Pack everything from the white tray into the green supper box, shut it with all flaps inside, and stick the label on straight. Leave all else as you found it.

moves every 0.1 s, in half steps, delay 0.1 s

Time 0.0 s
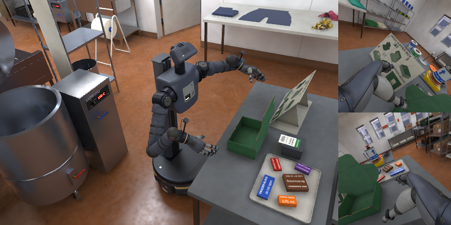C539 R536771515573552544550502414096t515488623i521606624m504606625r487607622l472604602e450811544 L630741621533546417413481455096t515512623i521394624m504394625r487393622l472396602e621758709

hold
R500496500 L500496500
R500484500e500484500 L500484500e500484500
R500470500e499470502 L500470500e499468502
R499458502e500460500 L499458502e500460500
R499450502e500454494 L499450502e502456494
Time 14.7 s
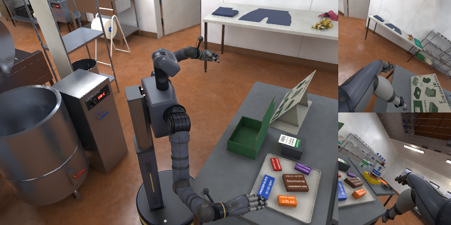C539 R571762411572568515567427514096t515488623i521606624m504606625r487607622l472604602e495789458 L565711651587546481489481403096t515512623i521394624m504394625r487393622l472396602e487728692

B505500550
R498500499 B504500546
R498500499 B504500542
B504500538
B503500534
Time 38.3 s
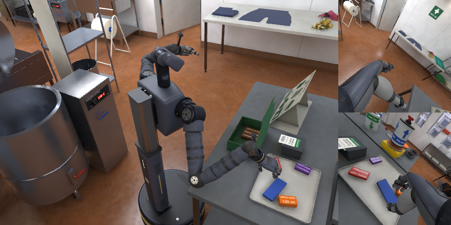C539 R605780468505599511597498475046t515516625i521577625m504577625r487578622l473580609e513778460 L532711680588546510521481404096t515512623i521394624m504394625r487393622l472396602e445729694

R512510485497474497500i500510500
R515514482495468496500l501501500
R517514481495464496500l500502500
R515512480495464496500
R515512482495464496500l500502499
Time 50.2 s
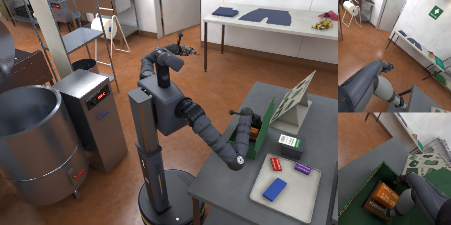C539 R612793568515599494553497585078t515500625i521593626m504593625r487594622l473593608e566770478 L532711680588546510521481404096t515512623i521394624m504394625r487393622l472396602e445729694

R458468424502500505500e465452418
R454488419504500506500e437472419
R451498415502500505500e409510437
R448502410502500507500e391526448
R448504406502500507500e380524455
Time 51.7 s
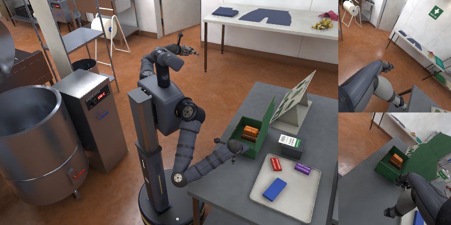C539 R572785497501600504557496582078t515500625i521593626m504593625r487594622l473591608e490770458 L532711680588546510521481404096t515512623i521394624m504394625r487393622l472396602e445729694

R511506438501534504500
R525504458499538502500
R533502471497538501500
R536502481497538501500
R537502483498536499500
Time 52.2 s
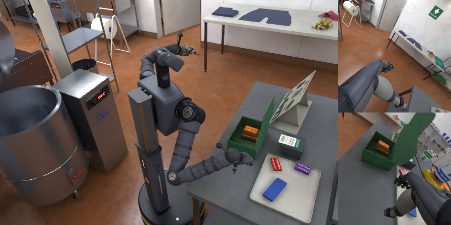C539 R575786481500600505581497559078t515500625i521593626m504593625r487594622l473591608e487773462 L532711680588546510521481404096t515512623i521394624m504394625r487393622l472396602e445729694

R537502483498536499500
R537502483498538499500
R537502483498538499500
R537500485498536499500
R537500483498536499500
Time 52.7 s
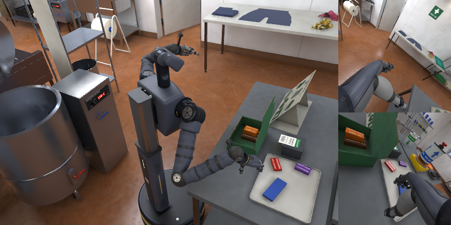C539 R585787476501600503596498527078t515500625i521593626m504593625r487594622l473591608e492775462 L532711680588546510521481404096t515512623i521394624m504394625r487393622l472396602e445729694

R537502483498536499500
R537502483499536497500
R537500485498536499500e534502495
R537500485498536499500e537498490
R537502483498536499500e542502495
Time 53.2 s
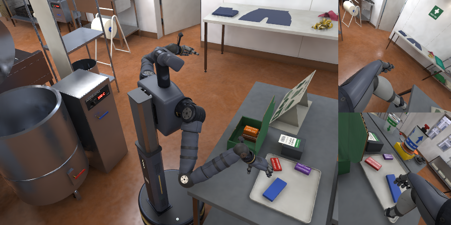C539 R596787472502600502600498492078t515500625i521593626m504593625r487594622l473591608e501777461 L532711680588546510521481404096t515512623i521394624m504394625r487393622l472396602e445729694

R539502484500536500500e547506499
R539500484498536499500
R537502483498538499500
R537502485498538499500
R537500485498536499500
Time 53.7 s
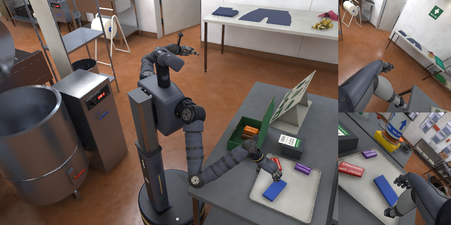C539 R607787467503600500590497457078t515500625i521593626m504593625r487594622l473591608e514778460 L532711680588546510521481404096t515512623i521394624m504394625r487393622l472396602e445729694

R537500483498536499500
R537512483497536501500
R537530485497534501500
R527542490500524500500
R512548496500512500500e497508509
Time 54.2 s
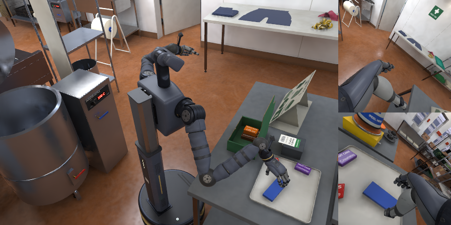C539 R617791462502600498570497429078t515500625i521593626m504593625r487594622l473591608e528778462 L532711680588546510521481404096t515512623i521394624m504394625r487393622l472396602e445729694

R503538499e488506504
R498516499
hold
R500500500
hold
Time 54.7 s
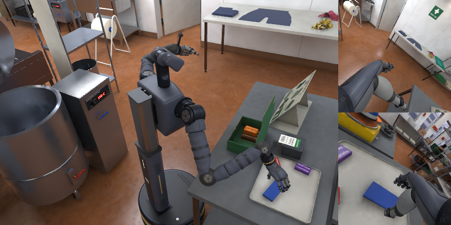C539 R619798462502600497566497425078t515500625i521593626m504593625r487594622l473591608e528780463 L532711680588546510521481404096t515512623i521394624m504394625r487393622l472396602e445729694

R500510500
R498530499
R498544499
R498546499
R497542501501498498500
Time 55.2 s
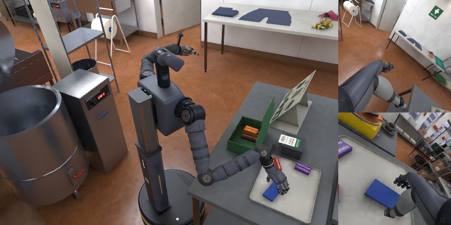C539 R618805461502600498566497425078t515500625i521593626m504593625r487594622l473591608e526781465 L532711680588546510521481404096t515512623i521394624m504394625r487393622l472396602e445729694

R499532502
R500520500
R500508500
hold
hold
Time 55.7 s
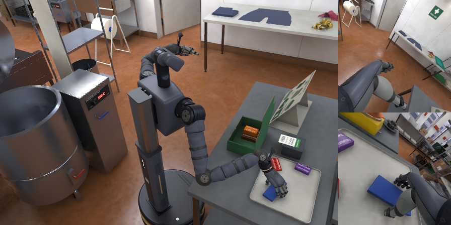C539 R618812462503600498567497426078t515500625i521593626m504593625r487594622l473591608e523783467 L532711680588546510521481404096t515512623i521394624m504394625r487393622l472396602e445729694

Rt500507500i500494500m500491500r500492500l500491501
Rt500511500i500490500m500488500r500489500l500487501
Ri500490500m500488500r500489500
Rt500510500i500490500r500489500l499497499
Rt500504500i500496500m500499500r500495500
Rt501504500i500500499m500499500r500497500
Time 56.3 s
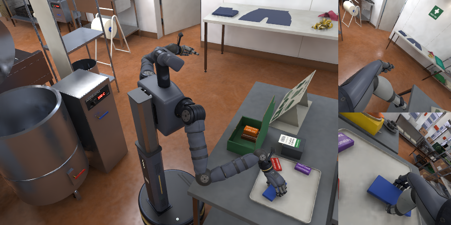C539 R618812462503600498567497426056t515511625i521581626m504581625r487580622l473579609e523783467 L532711680588546510521481404096t515512623i521394624m504394625r487393622l472396602e445729694

Rt501514498i500497499m500496499
Rt501523497i500491499m500494499r501497499
Rt501521497
Rt500523496i500486499m501489499r501496499l500496500
hold
hold
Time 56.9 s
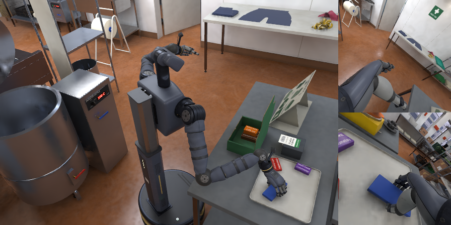C539 R618812462503600498567497426053t516513624i521581625m504581625r488580622l472580609e523783467 L532711680588546510521481404096t515512623i521394624m504394625r487393622l472396602e445729694

hold
R500480500
R500456500e513486486
R500428500e524478481
R498408499e530476481
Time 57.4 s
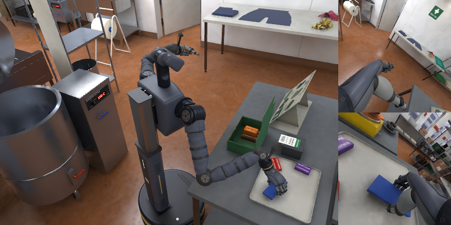C539 R618807462503600498567497426053t516512625i521580626m504580626r488580621l472577609e524782465 L532711680588546510521481404096t515512623i521394624m504394625r487393622l472396602e445729694

R496396501500496500500e532474479
R492400499502488501500e526474479
R484426499506478500500e501484485
R474458495508470496500
R470484494510466497500
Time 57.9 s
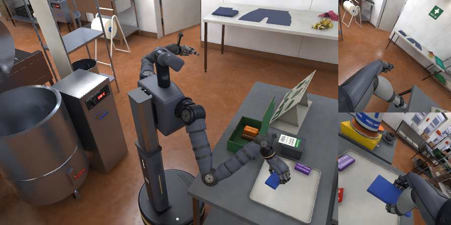C539 R617784461503600499572497430053t516512625i521580626m504580626r488580621l472577609e529776460 L532711680588546510521481404096t515512623i521394624m504394625r487393622l472396602e445729694

R472494495510464497500
R472498495510464497500
R472500497510466497500
R472500497508466496500
R472500495508466496500
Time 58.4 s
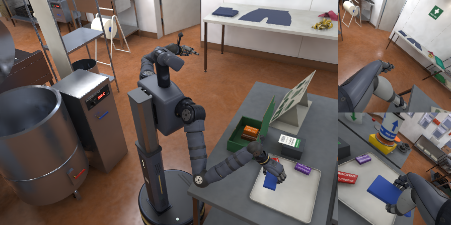C539 R609780461504599509591500458053t516512625i521580626m504580626r488580621l472577609e518779461 L532711680588546510521481404096t515512623i521394624m504394625r487393622l472396602e445728694

R472500497510464497500
R470500500510464497500t499524496i500488499m500491498r500497500
R470498507508466496500
R466500512507466498500
R464500519506464500500
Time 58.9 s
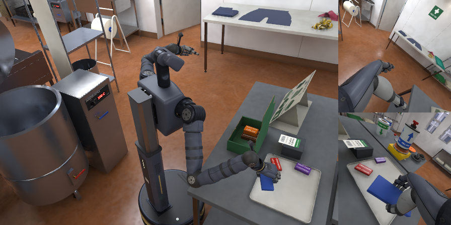C539 R600780461503598519600498494053t515512625i521580626m504580626r488580622l472577609e511780462 L532711680588546510521481404096t515512623i521394624m504394625r487393622l472396602e445728694

R461498527506464500500
R459498534504464499500
R459498541503464499500
R456500548502464501500
R452500553502464501500
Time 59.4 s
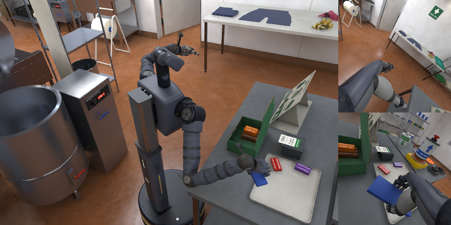C539 R589780470497597523596496528053t515512625i521580626m504580626r488580622l472577609e505780463 L532711680588546510521481404096t515512623i521394624m504394625r487393622l472396602e445728694

R451498557502464501500e468486489
R450498559501462503500e465478484
R451500562499462502500e477488494
R455500565500464500500
R462500574501464498500
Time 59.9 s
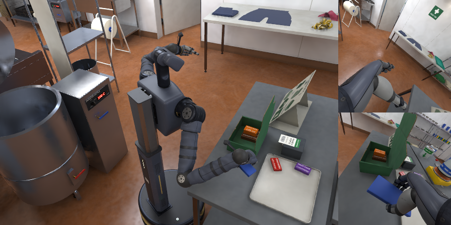C539 R575780486488597521580497560053t515512625i521580626m504580626r488580622l472577609e498777462 L532711680588546510521481404096t515512623i521394624m504394625r487393622l472396602e445728694

R473500584499466497500
R493500595495470496500
R514498600494476492500
R536500597495484490500
R552500594495490490500
